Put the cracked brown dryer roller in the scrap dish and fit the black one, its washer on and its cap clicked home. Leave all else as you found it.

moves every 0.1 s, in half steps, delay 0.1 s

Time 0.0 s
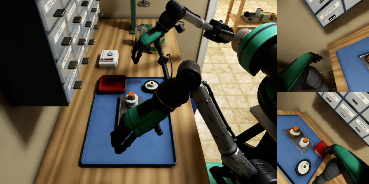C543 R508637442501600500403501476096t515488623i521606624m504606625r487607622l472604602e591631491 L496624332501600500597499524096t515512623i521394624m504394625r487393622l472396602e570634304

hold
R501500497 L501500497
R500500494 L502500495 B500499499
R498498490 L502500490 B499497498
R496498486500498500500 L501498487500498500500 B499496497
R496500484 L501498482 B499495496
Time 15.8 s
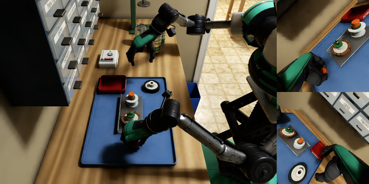C543 R500641443500600500402500480065t515507625i524587626m506587625r490540566l478539559e571632508 L494667357500600500598500478015t516470624i523440625m505440625r490458556l478458551e587662334

L500514500
L500512500t500486496i499507498m500507497
L500506500t501495499i500502499m500503499
Lt501501500i500499500m499500500
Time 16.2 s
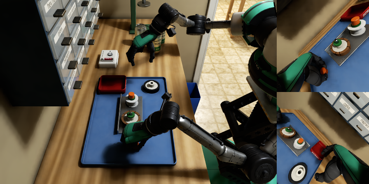C543 R500641443500600500402500480065t515507625i524587626m506587625r490540566l478539559e571632508 L494670357500600500598500478015t514470624i524440625m506439625r490457556l478458551e588663334

Lt501501500m500499500
Lt500502500i499498500m500499500
Lt500502500i499498500m500498500
Lt500506500i500493500m500494500r500501501l500501501
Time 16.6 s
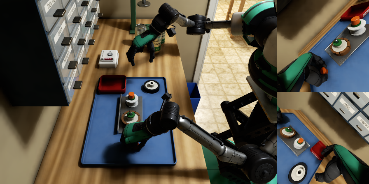C543 R500641443500600500402500480065t515507625i524587626m506587625r490540566l478539559e571632508 L494670357500600500598500478019t515471624i524437625m506437626r490457556l478458551e588663334

Lt500507500i500492500m500492500r500500503
Lt501507500i500492500m500494500r500501504l501502505
Lt501505500i500495500r500503505l501501503
Li500497500r500502506l501501503
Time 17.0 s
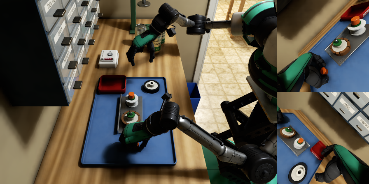C543 R500641443500600500402500480065t515507625i524587626m506587625r490540566l478539559e571632508 L494670357500600500598500478034t515478624i523429625m506430625r490458560l478460554e588663334

Lt500500501i501500500r500501506l501501505
Lt500493499i500502499m500502499r500500503
Lt501485497i499507499m500506498r500500499l500499501
Lt501478495i499510498m500510497r500500497l501500497
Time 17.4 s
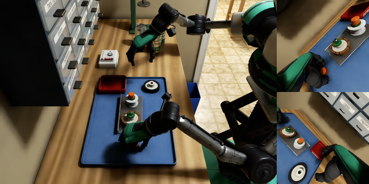C543 R501641443500600500402500480065t515507625i524587626m506587625r490540566l478539559e571632508 L494670357500600500598500478031t515476624i524429625m506431625r490460566l479461559e588663334

L500496500t501485496m500507498r500500498l501500498
L500480500t500496499i500501500m500501500
L500460500t499508502i500495501m500495501r500500502l500500502
L501442502t499515502i500492501m500491501l500500503
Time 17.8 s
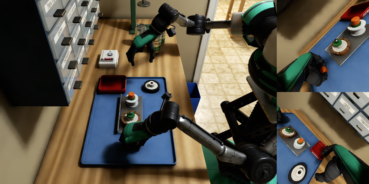C543 R500641443500600500402500480065t515507625i524587626m506587625r490540566l478539559e571632508 L494667357500600500598500478018t516466622i523433625m506434624r490460563l479461557e586662334

L502432504t499515502i500492501m500491501r500500502l500500502
L498426516l500500501
L495430535t500503500r500500501
L491452558
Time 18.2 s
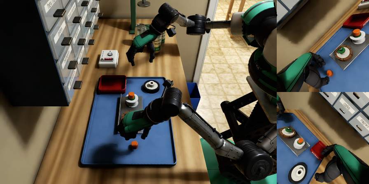C543 R500641443500600500402500480065t515507625i524587626m506587625r490540566l478539559e571632508 L493653360500600500598500478042t515482624i523425626m506425625r490460566l479461559e579655336

L488478576
L486498586
L487506583
L489508567
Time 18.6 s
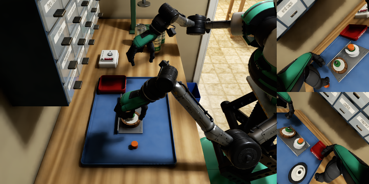C543 R500641443500600500402500480065t515507625i524587626m506587625r490540566l478539559e571632508 L491649376501600500598499478042t515481624i523425626m506425625r490460566l479461559e573653345

L491506547
L497502525
hold
hold
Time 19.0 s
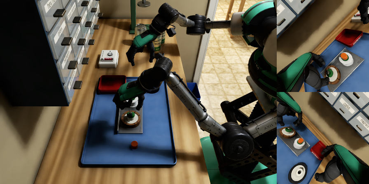C543 R500641443500600500402500480065t515507625i524587626m506587625r490540566l478539559e571632508 L489650385500600500598500478042t515481624i523425626m506425625r490460566l479461559e572652349

L500500500
L500502500
L500514500
L500526500t500498500i500502500m500502500
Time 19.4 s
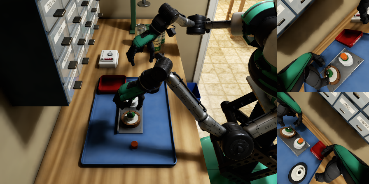C543 R500641443500600500402500480065t515507625i524587626m506587625r490540566l478539559e571632508 L489651385500600500598500478042t515481624i523425626m506425625r490460566l479461559e573653348

L500532500t500496500i500503500
L500532500t500499500i500502500
L500532500
L500528500
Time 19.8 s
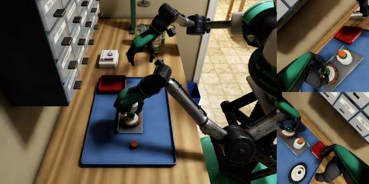C543 R500641443500600500402500480065t515507625i524587626m506587625r490540566l478539559e571632508 L489658385500600500598500478038t515479624i523427626m506426625r490460566l479461559e575656348

L502516499
hold
hold
Lt500498500i500504500m500502500
Lt500496500i500506500m500505500
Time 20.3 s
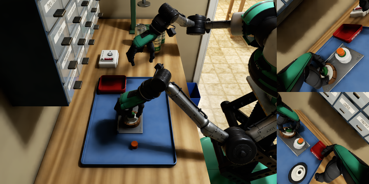C543 R500641443500600500402500480065t515507625i524587626m506587625r490540566l478539559e571632508 L489661385500600500598500478038t515480624i523427626m506427625r490460566l479461559e576657348

Li500506500
Lt500496500i500506500m500505500
Lt500496500i500506500m500505500
Lt500496500i500506499m500505500
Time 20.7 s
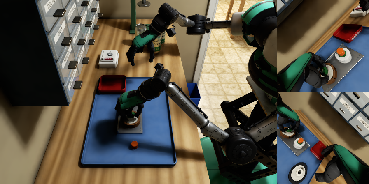C543 R500641443500600500402500480065t515507625i524587626m506587625r490540566l478539559e571632508 L489661385500600500598500478027t515475624i523435626m506433625r490460566l479461559e576657348

Lt500501500i500501499m500505500
Lt500498499i500503499m500500499
Lt501493499i500505499m500502499r500500499l500500499
Lt501490498i499506499r500500497l501500497
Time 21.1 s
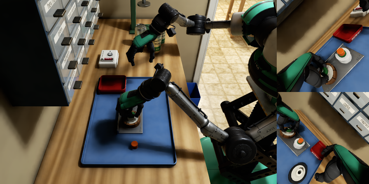C543 R500641443500600500402500480065t515507625i524587626m506587625r490540566l478539559e571632508 L489661385500600500598500478025t515476624i524436625m506435625r490460566l479461559e576657348

Lm500503499
L500498500i499506498r500500497l501499497
L500486500m500504498r500500497
L500474500t501491498m500504499r500500497l500500498
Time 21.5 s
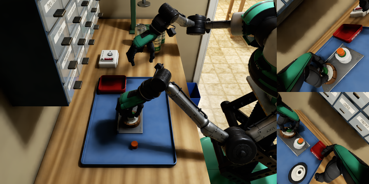C543 R500641443500600500402500480065t515507625i524587626m506587625r490540566l478539559e571632508 L489660385500600500598500478023t515474624i524437626m506435625r490460562l479461556e576657348

L500468500r500500497l500500498
L501468497t501490498r500500497l500500498
L497464488500502500500i499506499r500499497l500499498
R500500496t500502500i500498500m500497500 L494466474500508500500l500499498
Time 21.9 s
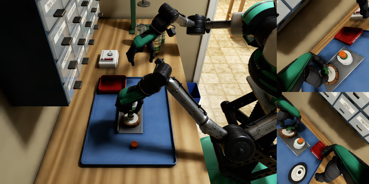C543 R500641443500600500402500480065t515507625i524587626m506587625r490540566l478539559e571632508 L489653384500600500597500478023t515474624i524437625m506436625r490460559l479460553e573654348

R495500478t500508500i500492500m500492500 L487478449500516500500
R492500456t500511500i500489500m500488500 L483496427500524500500t501489498i499507498r500499499l500499499
R488502429t500511500i500489500m500493500 L478504416500526500500
R484504414t500508499i500497499m500496499 L477508412500526500500t501488497m500505498r499499499l500499499
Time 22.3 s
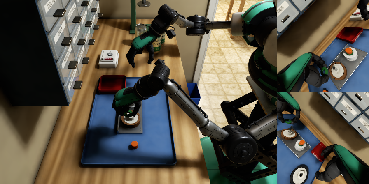C543 R499641437500600500402500480047t515516625i524578626m506577625r490540566l478539559e567631501 L486650372500600500594500465023t515474624i524437626m506436625r490459557l478459551e573650341

R483504407t500499500i500498500m500498500 L477508414500526500500i498508498r499499499
R485504407t500499500i500498500m500499500e476482427 L480508420500526500500r500498499
R485502407498500501500t501511498i499492499m500494499r500500499l501501499e480476426 L484506435501522502500
R483502407t500502500i500499500m500499500r500500501l501500500 L489504453501514502500
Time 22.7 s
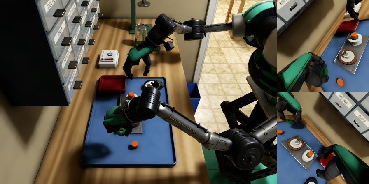C543 R495642417500600500402500480040t515519624i524573625m506574625r490540566l478539559e562627485 L481652354500600500585500447022t515474624i524437626m506436625r490457556l478458551e572644336

R483504407r500500501l500500501 L494502474500508500500
R485506407
R485508407e499460420
R486512413e501444430
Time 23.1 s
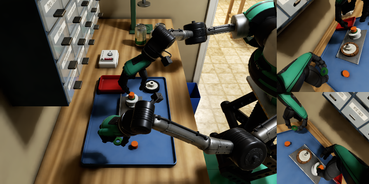C543 R492644396501600500402501480038t515521624i524573625m506573625r490540566l478539560e561621466 L480653350500600501582500442022t515474624i524437626m506436625r490457556l478458551e572642335

R490520439e504460453
R493528468e503486475
R495520489e500494494 L501498502
hold
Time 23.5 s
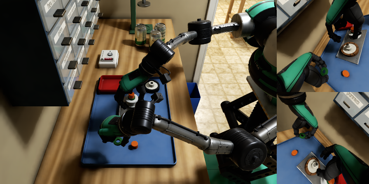C543 R489648385500600500402500480038t515521624i524573625m506573625r490540566l478539560e561615459 L480653350500600500582500443022t515474624i524437626m506436625r490457556l478458551e572643335

hold
hold
R502500499
hold
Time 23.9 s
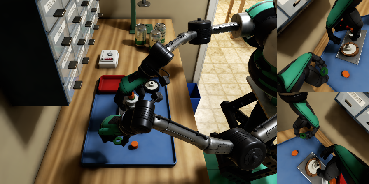C543 R489649385500600500402500480038t515521624i524573625m506573625r490540566l478539560e561615459 L480652350500600500582500443022t515474624i524437626m506436625r490457556l478458551e572642335

R500510500
R498528501e500504504
R499540503t500502500i500499500m500499500e497500508
R499542503t500508498i500496499m500497499r500500498l501500499e497498508
